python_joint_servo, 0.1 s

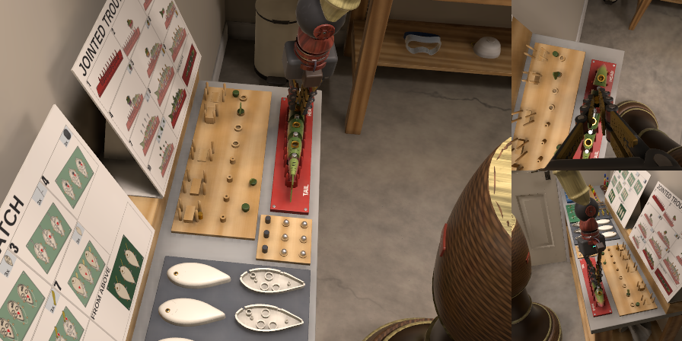R joints 16 15 39 100 -41 20 -93, 533 -207 97, 12 -27 -96, -91 -42 0, 9. Torso joints 331. Base. Camera 397 633 852, 17 -63 -76, -96 -28 2
arm.servo_j([0.279, 0.262, 0.679, 1.739, -0.714, 0.346, -1.616])
arm.gripper.move(0.009)
torso.move(0.331)
base.move(0.000, 0.000, 0.000)

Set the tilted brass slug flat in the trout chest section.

arm.servo_j([0.278, 0.261, 0.676, 1.740, -0.711, 0.348, -1.618])
arm.gripper.move(0.000)
